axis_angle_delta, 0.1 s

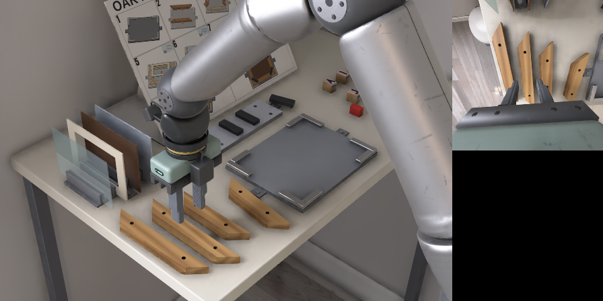R 536 -5 916, 0 0 -100, 0 -100 0, 38. Camera -93 570 1665, 55 -58 -60, -72 -69 0

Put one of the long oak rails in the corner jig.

position: 0.0 0.0 -1.1
